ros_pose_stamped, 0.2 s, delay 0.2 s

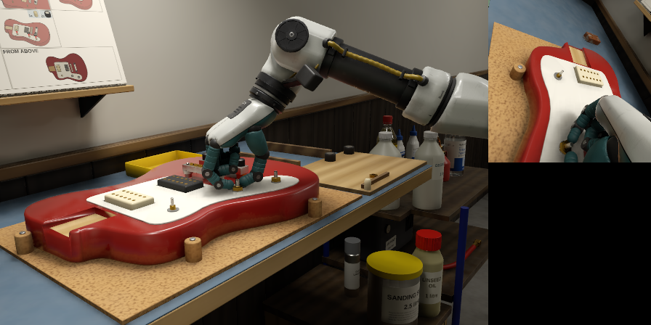R 557 -263 51, 0 0 -100, 87 50 0, 2, tips 13 34 107, 19 57 107, 7 45 69, -10 40 63, -21 40 57. Base. Camera 343 369 258, 29 -93 -24, -96 -29 -4
pose: {position: {x: 0.5568, y: -0.2627, z: 0.0514}, orientation: {x: 0.499, y: 0.866, z: 0.000, w: 0.002}}
gripper: {position: 0.0020}
thumb: {thumb_x: 0.0129, thumb_y: 0.0341, thumb_z: 0.1069}
index: {index_x: 0.0188, index_y: 0.0574, index_z: 0.1073}
middle: {middle_x: 0.0068, middle_y: 0.0448, middle_z: 0.0692}
ring: {ring_x: -0.0096, ring_y: 0.0404, ring_z: 0.0629}
little: {little_x: -0.0210, little_y: 0.0402, little_z: 0.0566}
base: {forward: 0.0000, left: 0.0000, turn_left: 0.000}

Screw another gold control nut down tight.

pose: {position: {x: 0.5542, y: -0.2593, z: 0.0509}, orientation: {x: 0.499, y: 0.866, z: 0.000, w: 0.000}}
gripper: {position: 0.0079}
thumb: {thumb_x: 0.0199, thumb_y: 0.0311, thumb_z: 0.1059}
index: {index_x: 0.0178, index_y: 0.0634, index_z: 0.1083}
middle: {middle_x: 0.0068, middle_y: 0.0448, middle_z: 0.0693}
ring: {ring_x: -0.0097, ring_y: 0.0404, ring_z: 0.0630}
little: {little_x: -0.0206, little_y: 0.0403, little_z: 0.0566}
base: {forward: -0.0002, left: 0.0002, turn_left: 0.000}
